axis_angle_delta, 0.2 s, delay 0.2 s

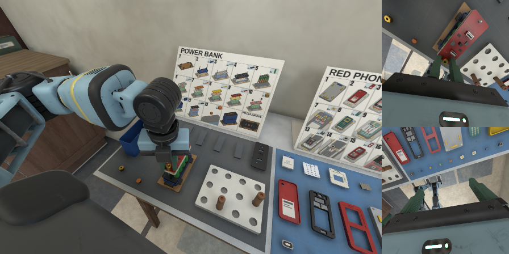R 371 -313 229, 0 0 -100, 0 -100 0, 110. L 387 206 96, -1 1 -100, 48 -87 -1, 21. Base. Head 28 43. Camera 203 39 465, 64 34 -68, 47 -88 0

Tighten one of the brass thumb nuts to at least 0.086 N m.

right position: 0.0 0.0 0.0
left position: 0.0 0.0 0.0; rotation: 0.03 -0.02 1.00 2.3; gripper: 0.8
base: 0.0 0.0 0.0
